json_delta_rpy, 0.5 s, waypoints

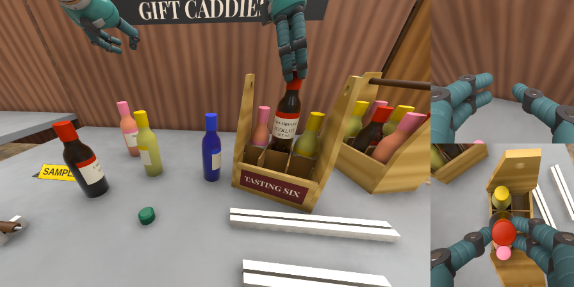R 529 -150 271, -16 -29 -94, -91 41 3, 18, tips 0 -18 145, 12 18 146, -12 16 147. L 659 262 331, 91 9 -41, 10 -99 0, 22, tips 0 20 145, 12 -19 147, -12 -19 146. Base. Head 2 29. Camera 199 2 284, 88 2 -48, 3 -100 0

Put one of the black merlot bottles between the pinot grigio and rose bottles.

{"right": {"position": {"x": -0.7, "y": 0.5, "z": -48.3}, "grip": 0.02, "thumb": {"thumb_x": 0.0, "thumb_y": 24.2, "thumb_z": -11.3}, "index": {"index_x": 0.0, "index_y": -21.0, "index_z": -9.0}, "middle": {"middle_x": 0.0, "middle_y": -20.8, "middle_z": -9.1}}, "left": {"position": {"x": -0.6, "y": 0.4, "z": 0.1}, "thumb": {"thumb_x": 0.0, "thumb_y": -0.3, "thumb_z": -0.1}, "index": {"index_x": 0.0, "index_y": -0.5, "index_z": 0.0}, "middle": {"middle_x": 0.0, "middle_y": -0.1, "middle_z": 0.0}}, "head": {"pan": -0.1, "tilt": 0.0}}
